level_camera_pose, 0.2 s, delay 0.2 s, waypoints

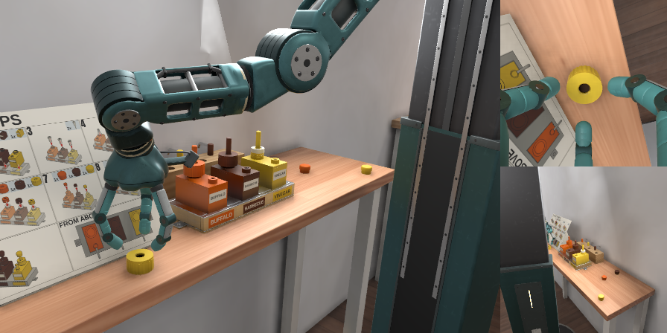R -165 339 678, 1 100 0, -2 0 -100, 55, tips 0 -36 152, 31 18 152, -31 18 152. Base. Camera 397, 1 30 95, 100 -4 0
R459585419501600500498500400055t500500500i500500500m500500500 B500500500

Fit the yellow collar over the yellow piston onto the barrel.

R458587419501600500506500400054i499500500m499500500
